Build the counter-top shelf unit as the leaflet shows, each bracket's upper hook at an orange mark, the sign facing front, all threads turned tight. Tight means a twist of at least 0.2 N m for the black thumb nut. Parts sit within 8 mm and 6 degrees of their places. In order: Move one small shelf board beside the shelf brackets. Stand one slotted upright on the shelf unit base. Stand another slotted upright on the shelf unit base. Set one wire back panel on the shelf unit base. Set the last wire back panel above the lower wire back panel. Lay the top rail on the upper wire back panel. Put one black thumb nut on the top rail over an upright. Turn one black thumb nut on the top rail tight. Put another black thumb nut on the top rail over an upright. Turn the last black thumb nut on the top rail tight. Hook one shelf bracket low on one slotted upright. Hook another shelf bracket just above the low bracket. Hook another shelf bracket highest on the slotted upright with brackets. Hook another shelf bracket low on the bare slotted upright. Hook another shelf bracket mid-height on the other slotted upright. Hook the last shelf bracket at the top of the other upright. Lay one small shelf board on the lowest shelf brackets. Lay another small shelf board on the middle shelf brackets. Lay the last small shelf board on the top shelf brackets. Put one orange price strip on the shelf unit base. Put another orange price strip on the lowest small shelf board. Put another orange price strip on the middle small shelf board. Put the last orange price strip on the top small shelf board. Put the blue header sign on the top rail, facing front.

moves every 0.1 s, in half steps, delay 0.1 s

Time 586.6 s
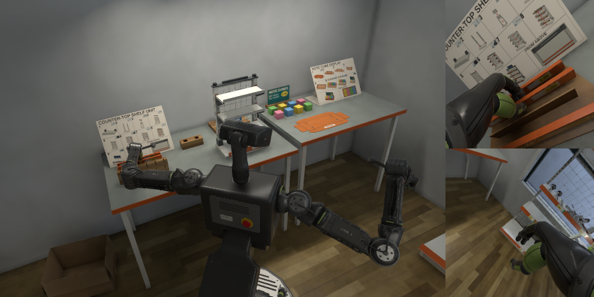C532 R665708486507600506578491562042t515518624i524575625m506575625r490540566l479539559e622715418 L355747630491598517538519410005t515463624i524443625m507443626r490460561l479460555e381700524

L504468502r500499497l500500498
L503466501
L501464502r500499497l500500498
L501460502
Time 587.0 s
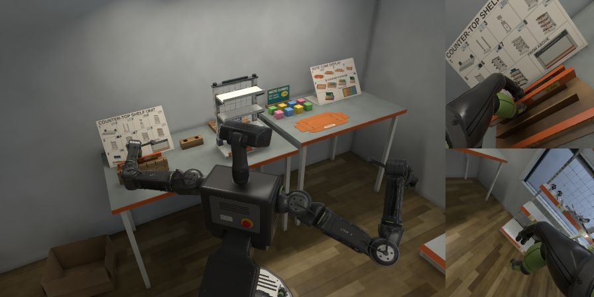C532 R665708486507600506578491562042t515518624i524575625m506575625r490540566l479539559e622716418 L356741630491598517538519410005t515463624i524443625m507443626r490459558l479460553e381701524

L519456505501500502500
L549454507r499499499l500499499
L576462510504500502500
L597476513506500501500
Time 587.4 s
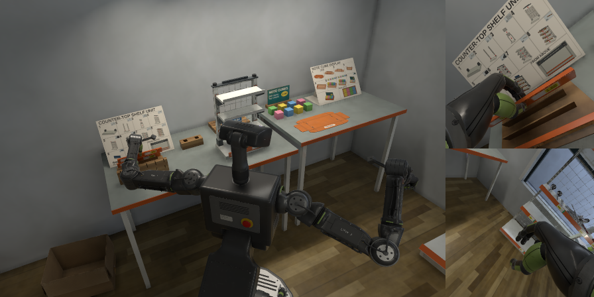C532 R665708486507600506578491562042t515518624i524575625m506575625r490540566l479539559e622716418 L365731631490598519538521410005t515463624i524443625m507443626r490458556l479459551e381701524

L607488514506500501500r500498499l500499499
L610488515504500502500
L611488512504500502500
L611486509506500501500
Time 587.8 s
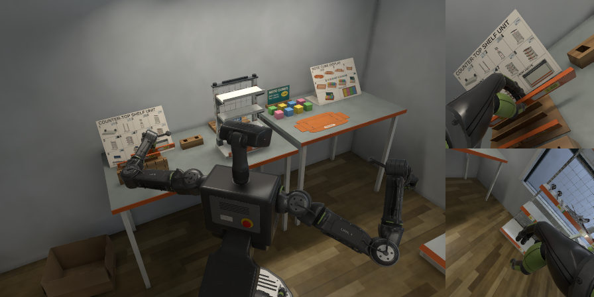C532 R665708486507600506578491562042t515518624i524575625m506575625r490540566l479539559e622716418 L388729634488597523538526411005t515463624i524443625m507443626r490457556l478458551e381698527

L610484503506500501500
L608482497504500502500
L608482488504500502500
L607482479506500501500
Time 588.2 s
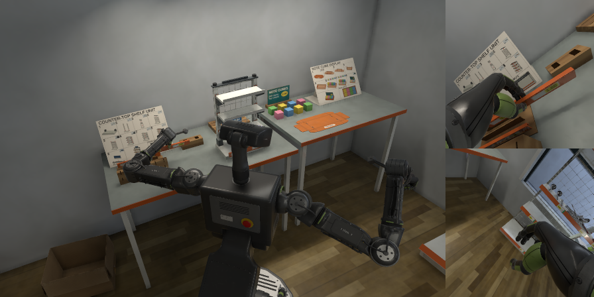C532 R665708486507600506578491562042t515518624i524575625m506575625r490540566l479539559e622716418 L409726633487595527538530412005t515463624i524443625m507443626r490457556l478458550e384694534

L605484473506500501500
L605490468504500502500e521472539
L605496464504500502500e526466543
L602500463504500502500e536464551
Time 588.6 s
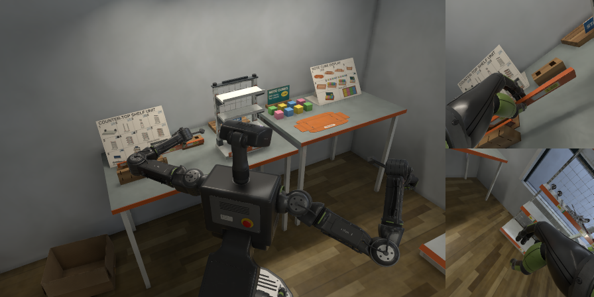C532 R665708486507600506578491562042t515518624i524575625m506575625r490540566l479539559e622715418 L434723626485594532537535414005t515463624i524443625m507443626r490457556l478458550e388689542

L603504465504500502500e544460557
L605504468504500502500
L606502477504500502500
L608500488504500502500
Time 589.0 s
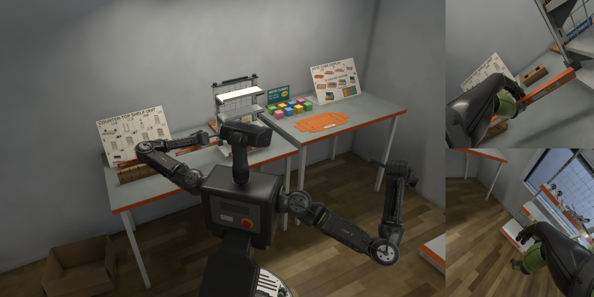C532 R665708486507600506578491562042t515518624i524575625m506575625r490540566l479539559e622716418 L457724619483592535537539416005t515463624i524443625m507443626r490457556l478458550e401680556

L609494501504500502500
L608488511504500500500e604466563
L605484522504500500500e604466551
L602482529504500502500
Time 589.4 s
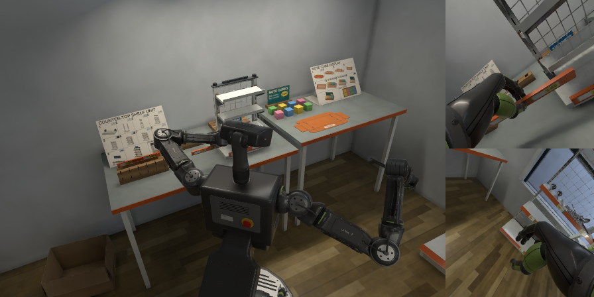C532 R665708486507600506578491562042t515518624i524575625m506575625r490540566l479539559e622715418 L477722620483591538537542417005t515463625i524443625m507443626r490457556l478458550e423673570

L601482534504500502500
L600482537506500501500
L596484542506502501500
L593488549506502501500e599498512
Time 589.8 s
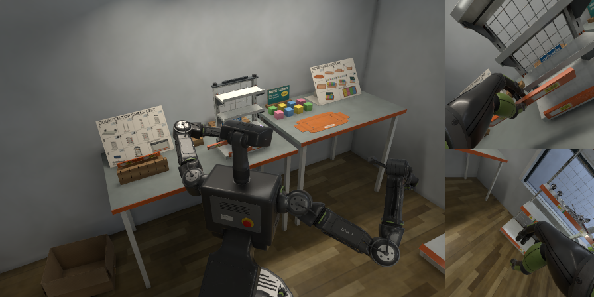C532 R666708486507600505578491562042t515518624i524575625m506575625r490540566l479539559e622716418 L500719627481589541536545418005t515463625i524443625m507443626r490457556l478458550e445671576

L588490556507500500500e600502507
L583490562507500500500e595510503
L566490558e579514499
L545494547504502500500e562512497
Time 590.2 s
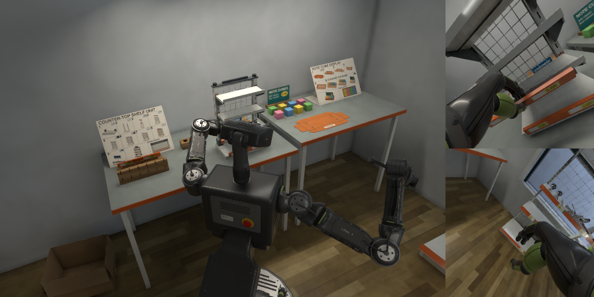C532 R666708486507600505578491562042t515518624i524575625m506575625r490540566l479539559e622716418 L521717641480587544536549420005t515463625i524443625m507443626r490457556l478458550e466673577

L524494532
hold
L497498502503500501500
hold
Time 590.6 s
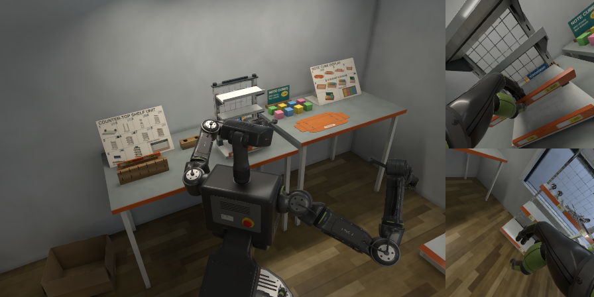C532 R666708486507600505578491562042t515518624i524575625m506575625r490540566l479539559e622715418 L524717645480587545535550421005t515463625i524443625m507443626r490457556l478458550e470674577

hold
hold
hold
hold
L493496500
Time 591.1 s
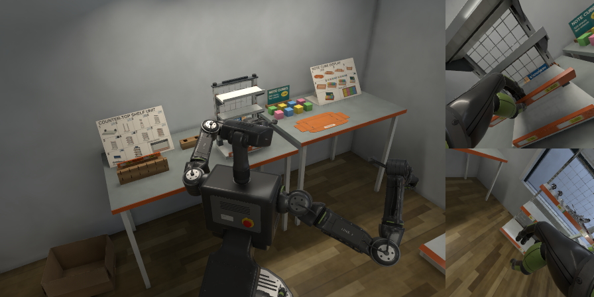C532 R666708486507600505578491562042t515518624i524575625m506575625r490540566l479539559e622715418 L524717645479586546535551421005t515464625i524443625m507443626r490457556l478458550e470674577

hold
hold
hold
L498498501t501489496i499505498m499505497
L496500505t501490497i499504498m499505498
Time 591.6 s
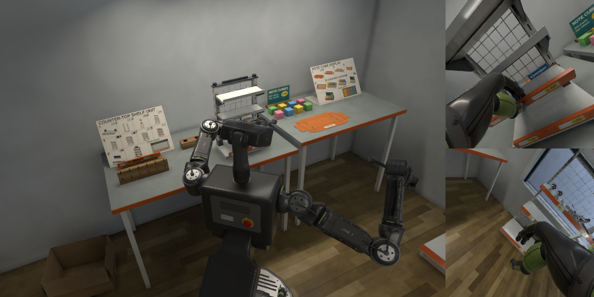C532 R666708486507600505578491562042t515518624i524575625m506575625r490540566l479539559e622715418 L524717645479586546535551421005t515464624i524443625m506443625r490457556l478458550e470674577

L494502509500502500500t501491497
L493500511m500504499
L493500511i499504499
L495500510501502502500t501492497l500500501
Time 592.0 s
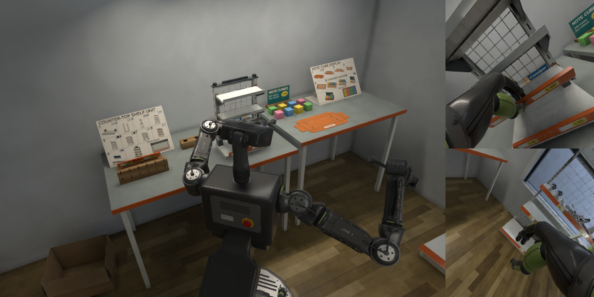C532 R665708486507600505578491562042t515518624i524575625m506575625r490540566l479539559e622715418 L523717648480586546534551421006t515464624i524443625m507443626r490457556l478458550e469675577

L494500509t501492498r500500501
L492500510
L492498510
L493498511i500503499
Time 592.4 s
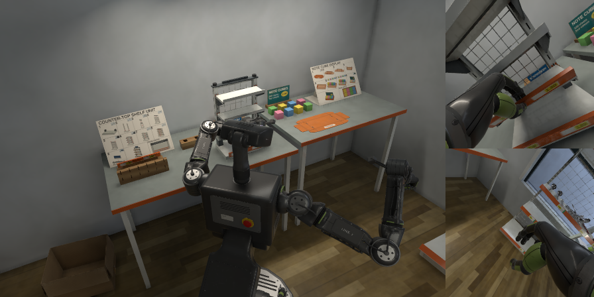C532 R666708486507600505578491562042t515518624i524575625m506575625r490540566l479539559e622715418 L522717650479586547533551421006t515464625i523443625m507443626r490457557l478458551e469675577

L495498510r500501500
L494500509
L493500507499500498500
L493502507
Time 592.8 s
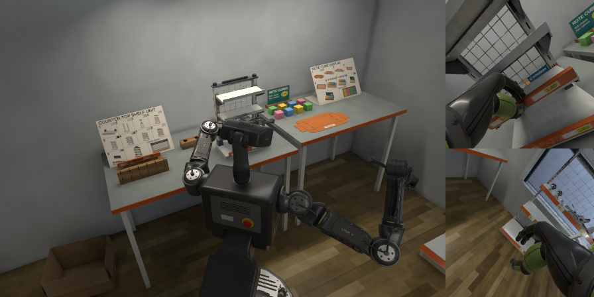C532 R666708486507600506578491562042t515518624i524575625m506575625r490540566l479539559e622715418 L521717651480587546533550420007t515464625i524443625m507443626r490458557l478458551e469676577

L494502506496500498500
L495502503496500498500
L495502503496500498500
L495504503
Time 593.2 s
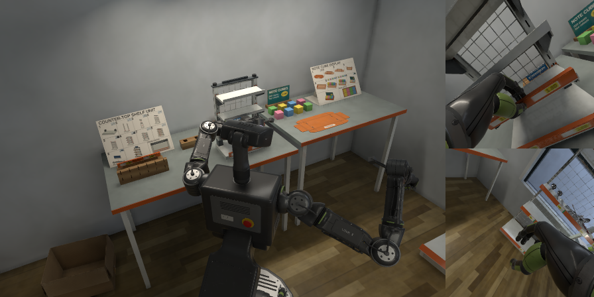C532 R665708486507600506578491562042t515518624i524575625m506575625r490540566l479539559e622715418 L521718651482588543534547419007t515464625i524442625m507443626r490458557l478458551e468676578

L495506503497500499500
L497506502496500498500
L497506502496500498500
L496508500496500498500
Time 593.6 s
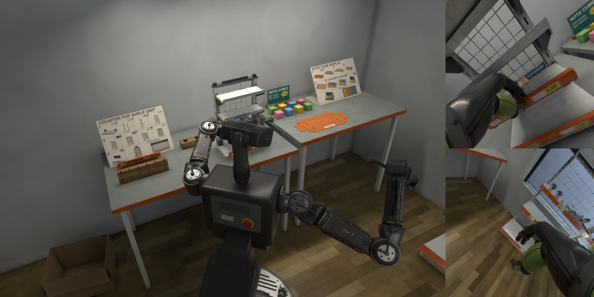C532 R665708486507600506578491562042t515518624i524575625m506575625r490540566l479539559e622715418 L521719651483589541534545417007t515464625i524442625m507443626r490458557l478458551e468676578

L496508500496498498500
L497508499496500498500
L500504500497500499500
hold
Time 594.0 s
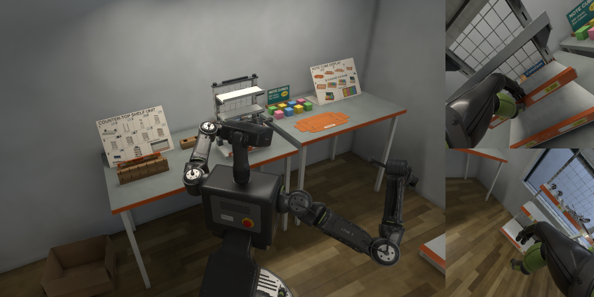C532 R665708486507600505578491562042t515518624i524575625m506575625r490540566l479539559e622715418 L521721651483591539535542416006t515464625i524442625m507443626r490458557l478458551e468677578

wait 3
Lt501491497i499505498m499506496
L501500502t501492497m499505497
Lt500497499i500502499m500502499
L500498500t500501500i500499500m500499500
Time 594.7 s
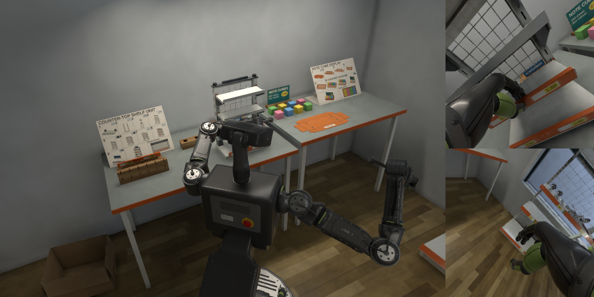C532 R665708486507600506578491562042t515518624i524575625m506575625r490540566l479539559e622715418 L521721651483591538535542416006t514464624i524442625m506442626r490458557l478458551e469677578

Lt500504500i500496500m501497500
Lt500505500i500495500m500495500
hold
Li500499500m500497500r500500502l500500501
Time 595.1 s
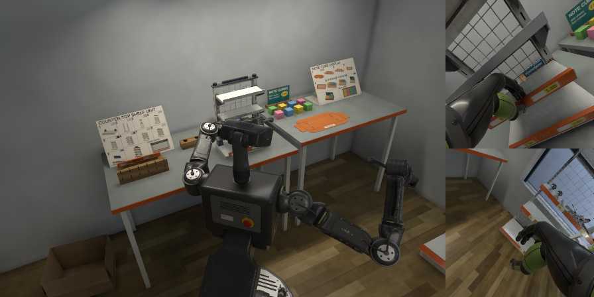C532 R666708486507600505578491562042t515518624i524575625m506575625r490540566l479539559e622715418 L522721651483591539535542416017t514469624i525437625m507437626r490458557l478458551e469677578

Lt501501500r500501504l501503503
Li499501500m500500499l500501503
L499494498507500503500r500503504l501502505
L500492496512500504500r500502504
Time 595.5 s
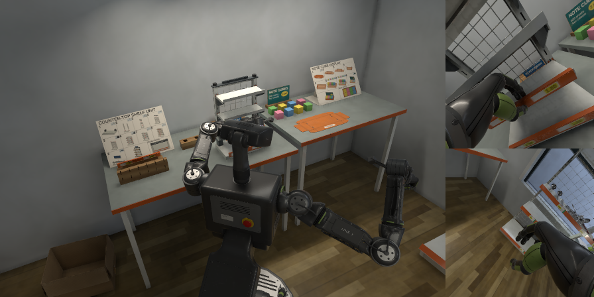C532 R665708486507600505578491562042t515518624i524575625m506575625r490540566l479539559e622715418 L522721651483590540535544417017t515469624i524438625m507437625r490459561l478460555e469677578

L500490493516500507500m500501500l501501504
L501490490516500507500r500500502
L510490475512500504500r500500502
L512492455508500505500l500500501e509484495
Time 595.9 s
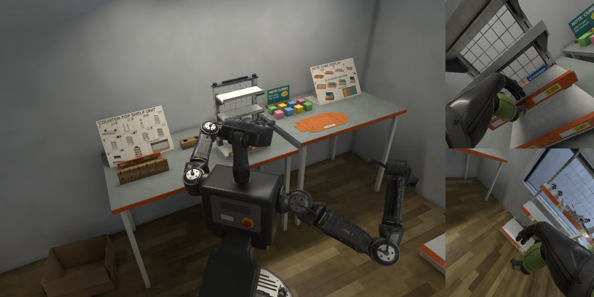C532 R665708486507600505578491562042t515518624i524575625m506575625r490540566l479539559e622715418 L523719649479584550533554422016t515469624i524438625m507438625r490461564l479461559e470677578

L494492436r500499501e483476496
L463494429497498499500r500499501e453476500
L428494436493498497500e421478501
L405494448493500497500e403482499
